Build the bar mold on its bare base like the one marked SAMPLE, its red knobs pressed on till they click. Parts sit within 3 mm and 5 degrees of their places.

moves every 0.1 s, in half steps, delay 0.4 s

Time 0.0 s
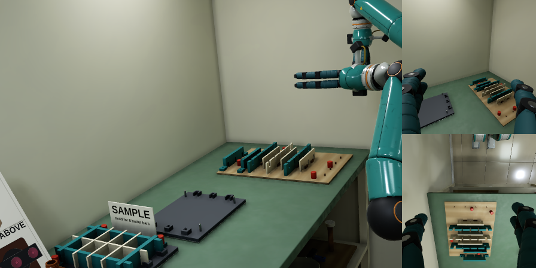C515 R622567635500600500454500411126t500425646i512574647m488574647e646544574 L571552556448507585585508552126t500575645i512426647m488426647e580606465

hold
R500494500 L501494499e503490489
R501478499e504480499 L501478499e510462470
R504462499501500501500e507462499 L504462499501500501500e516440462
R504448499e508454500 L504448499e516428465
R501442499e508452506 L503442500e515424472
R500452500e507456504 L500450500e514436478
R500458500e506458503 L500458500e514446480
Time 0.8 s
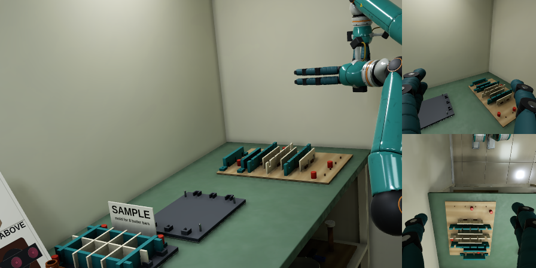C515 R622563635500600501454501411126t500425646i512574647m488574647e647539574 L572547556448507585585508552126t500575645i512426647m488426647e581598460

R499460501e504460501 L500462500e516450482
R499466501e504460501 L497468500e517452480
R497486503e501470499 L496484501499500499500e517464480
R496502501499500499500 L494500503e512484486
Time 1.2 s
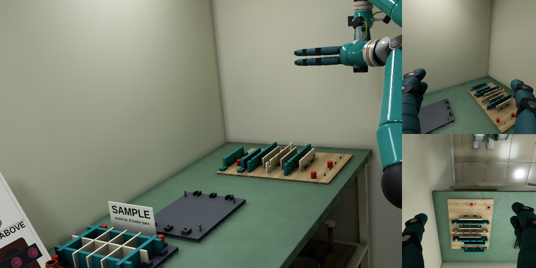C515 R623552634500600501454501411126t500425646i512574647m488574647e648530575 L572536556448507585585509552126t500575645i512426647m488426647e585584455

hold
R497502500
hold
hold
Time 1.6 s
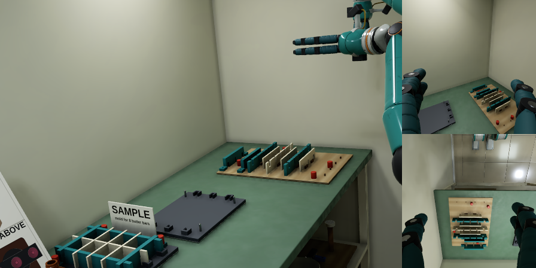C515 R622547635500600501454500411126t500425646i512574647m488574647e649523575 L571532556448507585585508552126t500575645i512426647m488426647e588576451

B501500502
L500500500 B506502508
B513505519
B522509531
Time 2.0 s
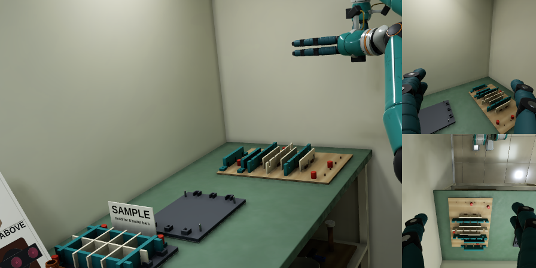C515 R622548635500600500454500411126t500425646i512574647m488574647e649524575 L571532556448507585585508552126t500575645i512426647m488426647e588576451

B530512542
B536515551
B542518559
B547520566
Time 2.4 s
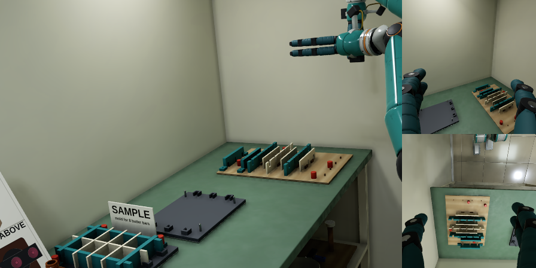C515 R612548631500600500458500409126t500425646i512574647m488574647e641523573 L565532550443507582582509556126t500575645i512426647m488426647e587576446

B550522572
B553524577
B554524579
B554524579
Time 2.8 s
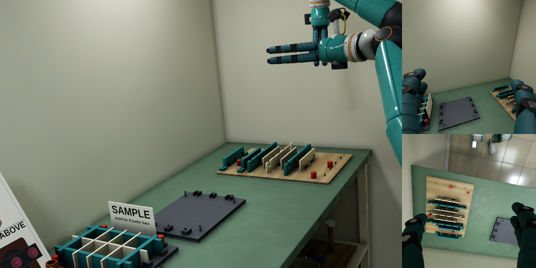C515 R577548615500600500474500403126t500425646i512574647m488574647e616523563 L545532527430507571572508569126t500575645i512426647m488426647e585576428

B554524577
B552523575
B549522571
B544519564
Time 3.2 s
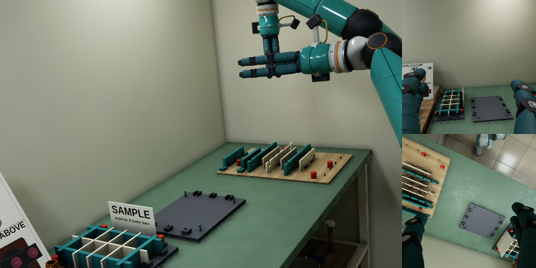C515 R536548584500600500498500400126t500425646i512574647m488574647e586524542 L525532491415507553553508584126t500575645i512426647m488426647e587576404

B540517557
B533514548
B527511539
B519507528
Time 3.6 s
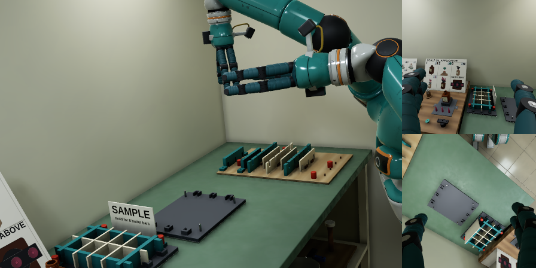C515 R505548547500600501519501402126t500425646i512574647m488574647e564524518 L515533454406507534534508594126t500575645i512426647m488426647e594576383

B512504516
hold
hold
hold
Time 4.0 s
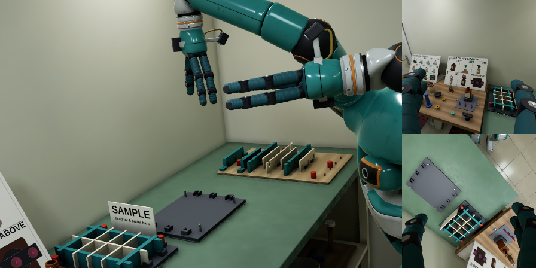C515 R492548524500600501531501405126t500425646i512574647m488574647e554524502 L513533433403507522523508597126t500575645i512426647m488426647e600576372

hold
hold
hold
hold
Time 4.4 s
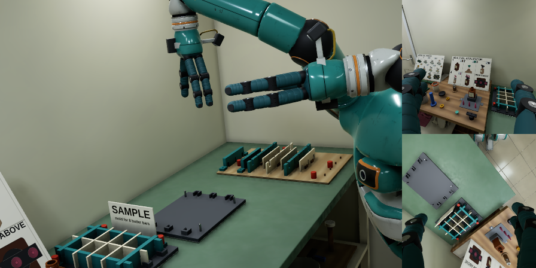C515 R492548523500600500532500405126t500425646i512574647m488574647e553523501 L513532432403507521522508597126t500575645i512426647m488426647e600576371

hold
R511510520500498500500t500506500i500494500m500494500
R522520540500494500500t500512500i500488500m500488500
R534530561500492500500t500511500i500489500m500489500
R543536576500490500500t500509499i500490499m500490499
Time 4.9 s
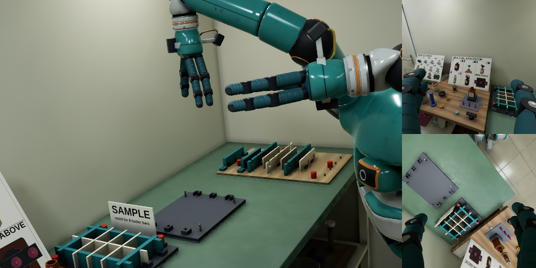C515 R491548523500600500532500405126t500425646i512574647m488574647e553523501 L513532432403507521522508597126t500575645i512426647m488426647e600576371

R548540584500488500500t500507500i500489500m500489500e517492497
R550540586501488499500t500506500i500489500m500489500
R550540586501488499500t500506500i500488500m500488500
R547542586501488499500t500507500i500489500m500489500e490498507
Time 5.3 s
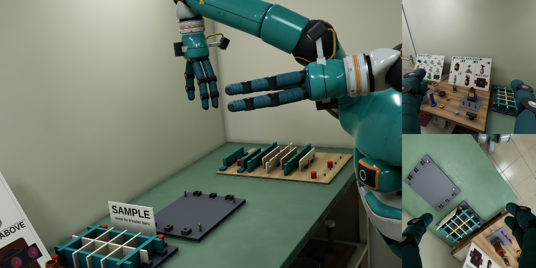C515 R497553532500600500536500407108t500437646i512562647m488562647e556524499 L513532432403507521522508597126t500575645i512426647m488426647e600576371

R548542587501488499500t500507500i500489500m500489500e477504508
R548542587501488499500t500508500i500488500m500488500e462512509
R548540587503488500500t500509500i500488500m500488500e452514516
R548542584503488500500t500509500i500488500m500488500e450508526
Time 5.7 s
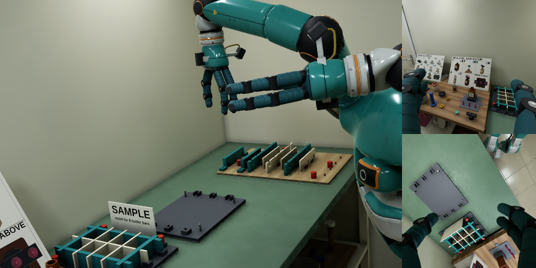C515 R508561551500600499544499410086t500445646i512548647m488548647e556522500 L513532432403507521522508597126t500575645i512426647m488426647e600576371

R548542584501488499500t500509500i500488500m500488500e446502536
R550542586501490499500t500510500i500488500m500488500e443496550
R548542587501490499500t500512500i500487500m500487500e438498557
R550542586501488499500t500512500i500494500m500494500e438496566
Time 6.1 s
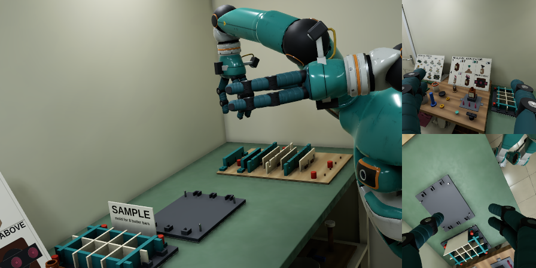C515 R518570569500600500552500415063t500455646i512534647m488534647e547524504 L513532432403507521522508597126t500575645i512426647m488426647e600576371

R550540586501488499500t500513500i500494500m500494500e449484577
R550542586501488501500t500513500i500496500m500496500 L500500500
R550542586501488501500t500503499i500496499m500496499
R547540586501488499500t500510496i500490497m500490497e463482603
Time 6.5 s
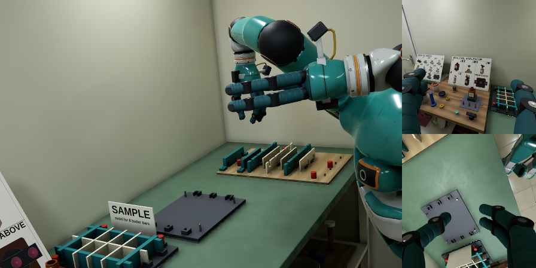C515 R529579587500600499559499419036t500467646i512520647m488520647e534522517 L513532432403507521522508597126t500575645i512426647m488426647e600576371

R547542586501488499500t500504499i500497499m500497499e457500608
R548542587503488500500t500512497i500493498m500493498
R550542586503488500500t500499501i500504501m500504501
R548542584500488500500t500499502e491502617
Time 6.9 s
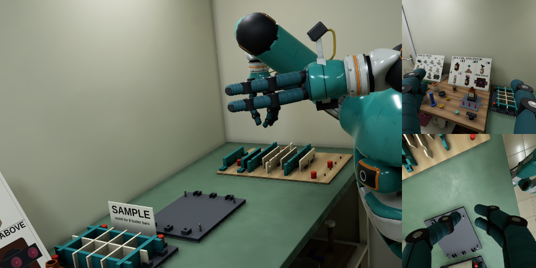C515 R540588606499600499566500425019t500479645i512515646m488515646e527516538 L513532432403507521522508597126t500575645i512426647m488426647e600576371

R548542584500488500500e488520617
R547542586503488500500t500499501e501518610
R550542586503486500500
R550542583501486501500e518526608
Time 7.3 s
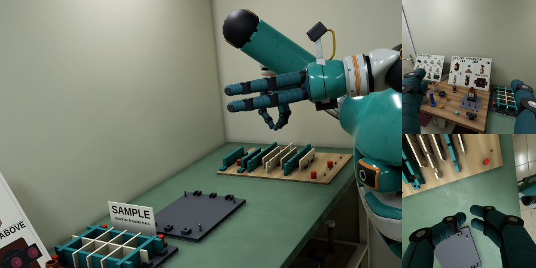C515 R550597624500600499572500431008t500486644i512511645m488511645e523516564 L513532432403507521522508597126t500575645i512426647m488426647e600576371

R550542586501488501500e515542605
R548540584501490499500
R544538577501490499500
R539538568501490501500
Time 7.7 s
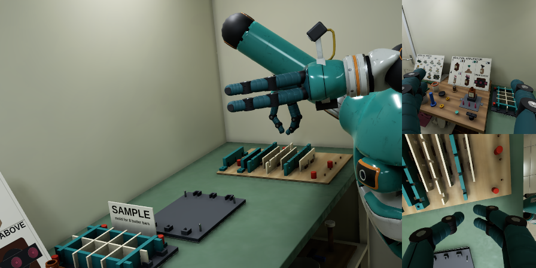C515 R561606643500600499579500438013t500484645i512515646m488515646e525520588 L513532432403507521522508597126t500575645i512426647m488426647e600576371

R532538556501492501500
R523538541
R512534524501498499500
R505526511
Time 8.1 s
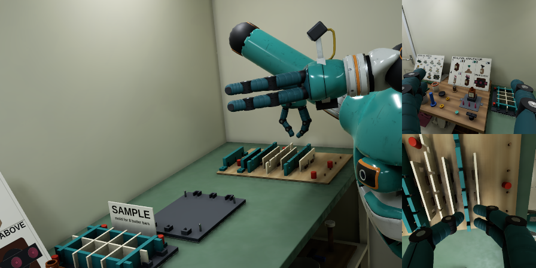C515 R571615660500600499583499445014t500484645i512515646m488515646e532528607 L513532432403507521522508597126t500575645i512426647m488426647e600576371

R503514503
hold
hold
hold
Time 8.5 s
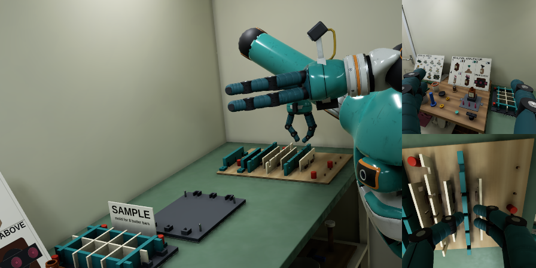C515 R575622668500600499585499447014t500484645i512515646m488515646e537532615 L513532432403507521522508597126t500575645i512426647m488426647e600576371

R494510503501498501500
R490518504
R490520504
R491516503500498500500
hold
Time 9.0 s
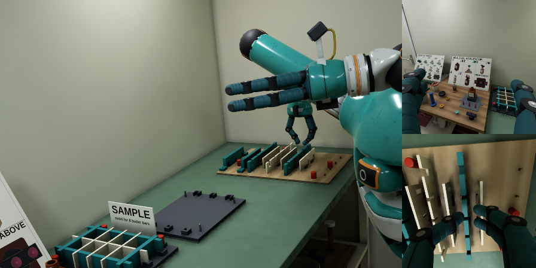C515 R575624668500600500585500448014t500484645i512515646m488515646e537532615 L513532432403507521522508597126t500575645i512426647m488426647e600576371

hold
hold
R500510500
R500518500
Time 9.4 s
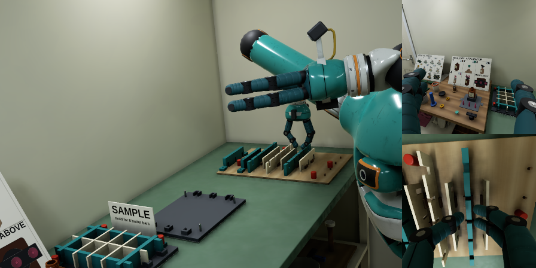C515 R573627669500600500586500449014t500484645i512515646m488515646e537533616 L513532432403507521522508597126t500575645i512426647m488426647e600576371

R500522500
R500522500
R500518500
R500514500
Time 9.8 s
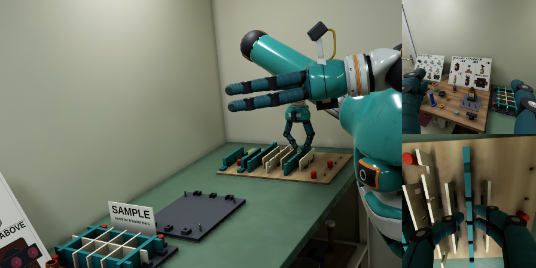C515 R573629669500600500586500449014t500484645i512515646m488515646e538533616 L513532432403507521522508597126t500575645i512426647m488426647e600576371

hold
hold
hold
Rt500505500i500496500m500496500
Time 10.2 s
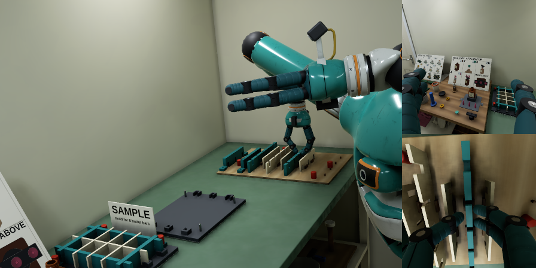C515 R573633669500600500586500449014t500484645i512515646m488515646e539534618 L513532432403507521522508597126t500575645i512426647m488426647e600576371

hold
Rt500505500i500496500m500496500
Rt500501500i500501500m500499500
Rt500509496i500494498m500494498
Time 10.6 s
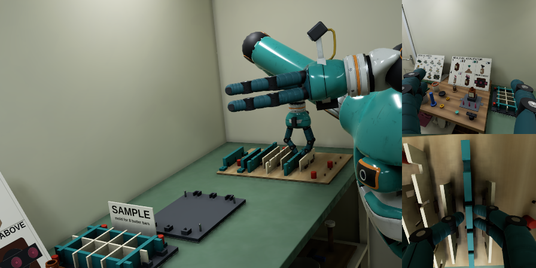C515 R573633669500600500586500449012t500485645i512514646m488514646e539534618 L513532432403507521522508597126t500575645i512426647m488426647e600576371

Rt500518491i500486494m500487494
Rt500524486i500481491m500481491
hold
Ri500481491m500481491
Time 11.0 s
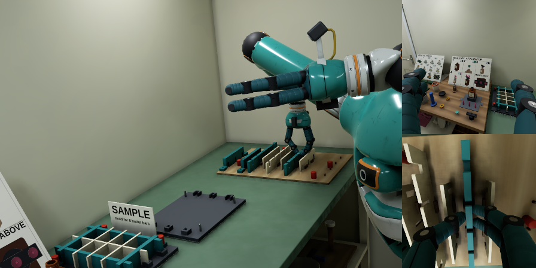C515 R573633669500600500586500449007t500488646i512512646m488512647e539534618 L513532432403507521522508597126t500575645i512426647m488426647e600576371

Rt500522488
hold
hold
R500476500
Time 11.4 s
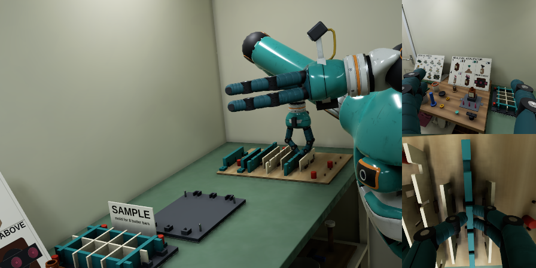C515 R573633669500600500586500449004t500490644i512511646m488511646e539534618 L513532432403507521522508597126t500575645i512426647m488426647e600576371

R499448499
R492424494
R480416486
R452438465
R427472448
R412492438
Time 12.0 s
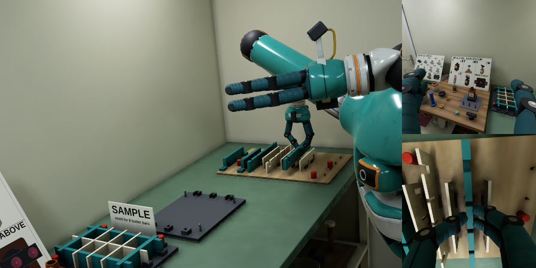C515 R572624668500600501586501449004t500490644i512511646m488511646e536531614 L513532432403507521522508597126t500575645i512426647m488426647e600576371

R410498436499500499500
R413498436
R412498435
R412498435
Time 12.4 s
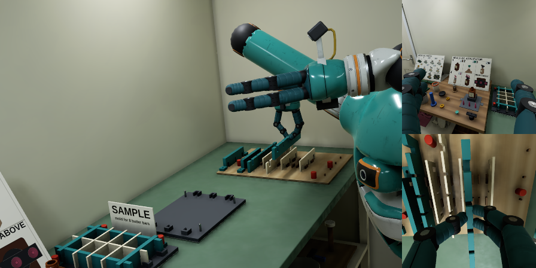C515 R558616659500600501586501449004t500490644i512511646m488511646e528526599 L513532432403507521522508597126t500575645i512426647m488426647e600576371

R410500436497500500500
R412500438
R412498438
R412498438
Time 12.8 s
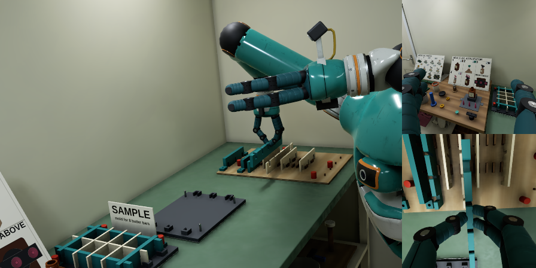C515 R540615645501600501586500449004t500490644i512511646m488511646e520524581 L513532432403507521522508597126t500575645i512426647m488426647e600576371

R410498436499500499500
R412500435
R413500436
R413498436
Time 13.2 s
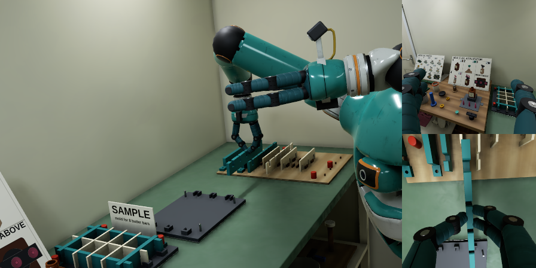C515 R521616631501600500586499449004t500490644i512511646m488511646e516526565 L513532432403507521522508597126t500575645i512426647m488426647e600576371

R413498436
R410498436497502500500
R412498438
R413500436
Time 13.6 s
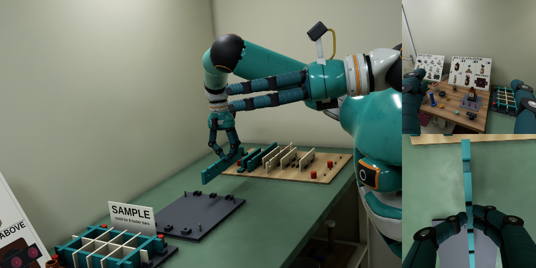C515 R502616617502600499586498449004t500490644i512511646m488511646e514531550 L513532432403507521522508597126t500575645i512426647m488426647e600576371

R413500436t500521489m500480491
R420506441
R429512449
R452530465e492524497
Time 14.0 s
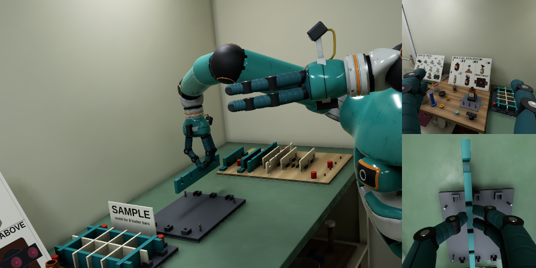C515 R483616604503600498585497448004t500490644i512511646m488511646e513536542 L513532432403507521522508597126t500575645i512426647m488426647e600576371

R473544481e490522504
R490542496499500501500
R497530500
R500516500
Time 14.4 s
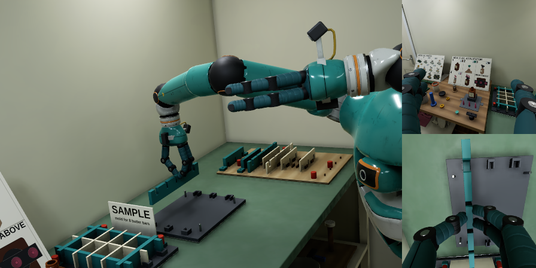C515 R468619593503600498585496448004t500490645i512511646m488511646e511542538 L513532432403507521522508597126t500575645i512426647m488426647e600576371

hold
hold
R501500501
hold
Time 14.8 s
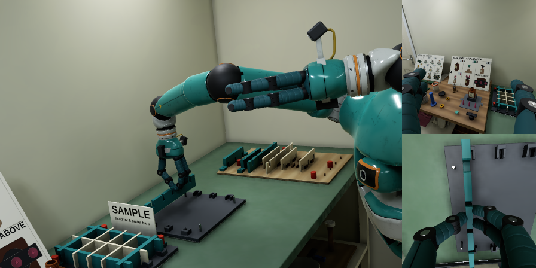C515 R467626592503600498585496448004t500490645i512511646m488511646e510546539 L513532432403507521522508597126t500575645i512426647m488426647e600576371

R503504500499500499500
R506506500
R507508499499500499500
R507508499499500499500
R506510500499500499500
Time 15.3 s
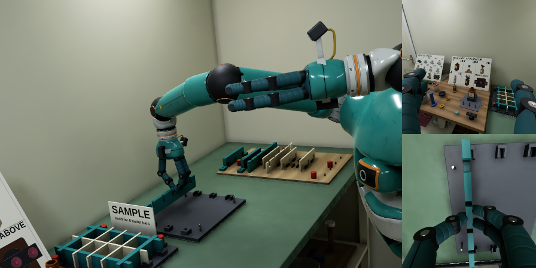C515 R467626592503600498585496448004t500490645i512511646m488511646e510546539 L513532432403507521522508597126t500575645i512426647m488426647e600576371

R503510500
R500512500
R500512500
R500510500
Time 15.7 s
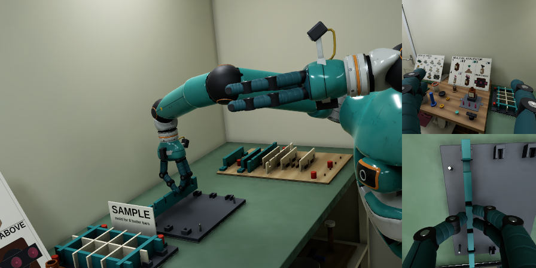C515 R468628592504600497585495448004t500490645i512511646m488511646e510546539 L513532432403507521522508597126t500575645i512426647m488426647e600576371

R500510500
R500510500
R500510500
R500508500
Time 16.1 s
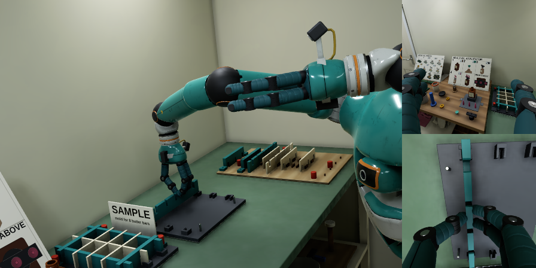C515 R469631592504600496585494448004t500490645i512511646m488511646e509548540 L513532432403507521522508597126t500575645i512426647m488426647e600576371

hold
hold
R500502500t500514494i500487495m500487494
R500504500t500503499i500497499m500497499
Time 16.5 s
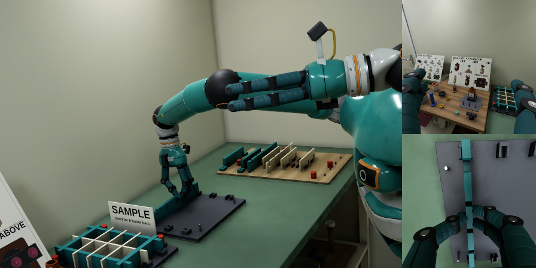C515 R469633592504600496585494448004t500490645i512511646m488511646e509549540 L513532432403507521522508597126t500575645i512426647m488426647e600576371

Rt500499500i500501500m500501500
Rt500498500i500502500m500502500
Rt500498500i500502500m500502500
hold
R500496500t500501500i500500499m500500499
R501476499t500500499i500499500m500499500
R504454501
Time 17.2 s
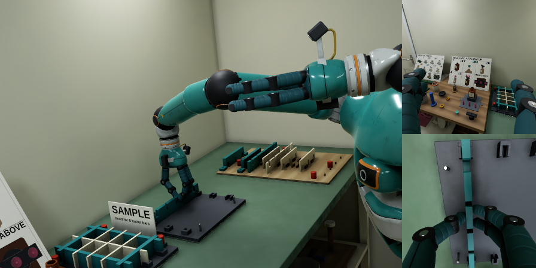C515 R469633592504600496585494448008t500487645i512513646m488513646e509549540 L513532432403507521522508597126t500575645i512426647m488426647e600576371

R520440517503500503500
R539440537506500509500t500499501m500501500
R559462555510500516500i500501500
R571488565514500520500t500499501
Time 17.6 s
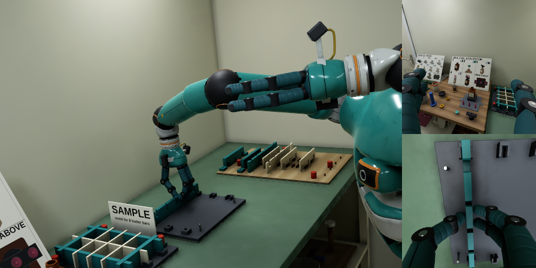C515 R469630592504600496585495448009t500487645i512513646m488513646e510547539 L513532432403507521522508597126t500575645i512426647m488426647e600576371

R578500569517500520500t500499500
R578500572517500520500t500499500e514456526
R579502573515500521500e511456540
R581502572514500520500e508462548
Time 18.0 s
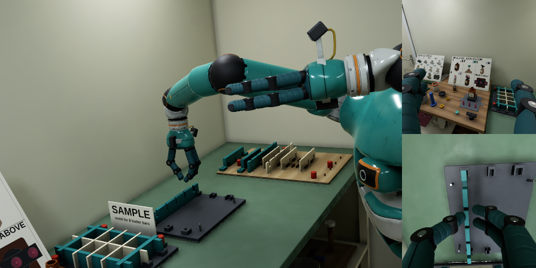C515 R478620601495600502585505448010t500486645i512513646m488514646e513537538 L513532432403507521522508597126t500575645i512426647m488426647e600576371

R578502572513500513500e502474554
R577500573511500506500e498486561
R577500573510500499500e495496564
R577502573509500494500e495500564
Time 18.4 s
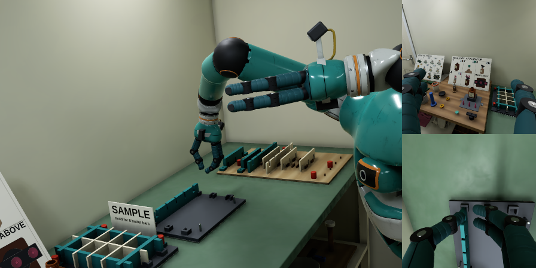C515 R495620617479597513583524450012t500485645i512514646m488514646e516528546 L513532432403507521522508597126t500575645i512426647m488426647e600576371

R577502573507502493500
R577500573506502492500
R575498575502500490500
R575500575495500489500
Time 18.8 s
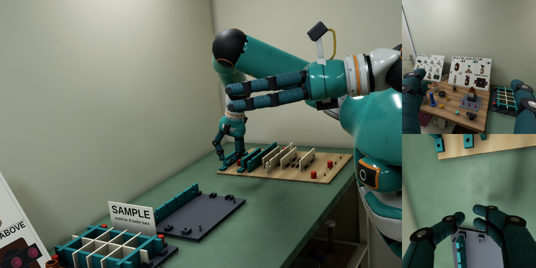C515 R511620632476595520582531452012t500485645i512514646m488514646e515526560 L513532432403507521522508597126t500575645i512426647m488426647e600576371

R578500575489500489500
R575500575485500487500
R575500575483500486500
R575500575483500486500
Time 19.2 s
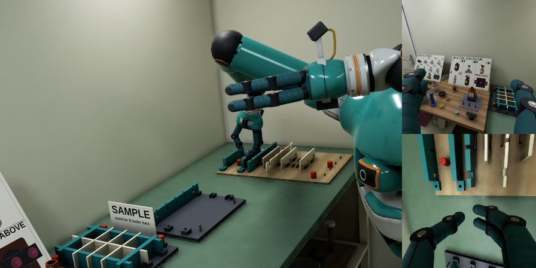C515 R528620648482596522584527452012t500485645i512514646m488514646e516529577 L513532432403507521522508597126t500575645i512426647m488426647e600576371

R571502570485500487500
R563506562487500487500
R549518547492500491500
R533528534494500494500
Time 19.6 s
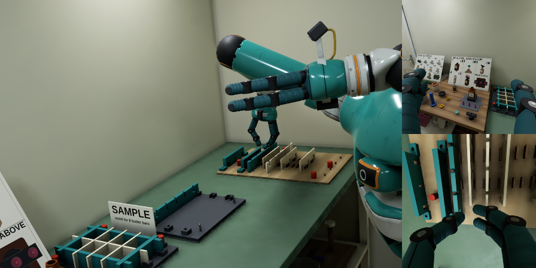C515 R544620664492599510585513450012t500485645i512514646m488514646e522535599 L513532432403507521522508597126t500575645i512426647m488426647e600576371

R518530519
R508526509
R503516503
hold
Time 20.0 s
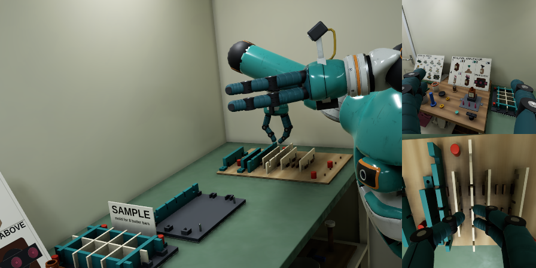C515 R557623676499600501586501449012t500485645i512514646m488514646e529541613 L513532432403507521522508597126t500575645i512426647m488426647e600576371

hold
hold
R501510499
R500520497
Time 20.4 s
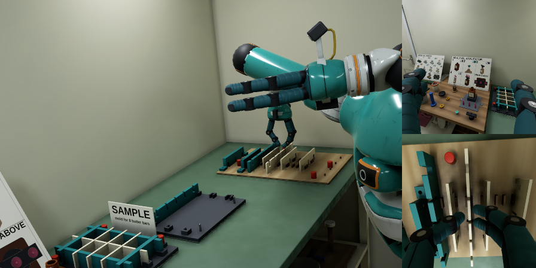C515 R558628678500600501586500449012t500485645i512514646m488514646e531542615 L513532432403507521522508597126t500575645i512426647m488426647e600576371

R501524499
R500522500
R500518500
R500514500
hold
